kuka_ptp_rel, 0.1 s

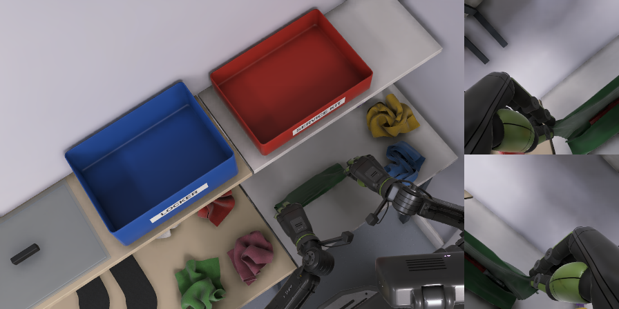R joints 0 36 -23 137 -1 -63 38, 437 -177 130, 45 6 -89, 88 13 45, 0, tips 17 46 125, 22 56 127, 4 49 126, -12 47 122, -28 49 109. L joints 26 23 -59 128 -18 -83 56, 437 27 132, 45 -7 -89, -88 14 -45, 0, tips 14 -40 125, 23 -51 126, 4 -51 126, -13 -47 122, -27 -49 109. Torso joints 428. Base. Camera -11 321 1932, 36 -13 -92, -55 -83 -10

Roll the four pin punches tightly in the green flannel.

R: PTP_REL {A1 -2.07, A2 -0.24, A3 0.29, A4 0.31, A5 -1.82, A6 1.91, A7 0.70}
L: PTP_REL {A1 -1.09, A2 0.43, A3 -0.51, A4 0.21, A5 -1.77, A6 1.02, A7 0.93}
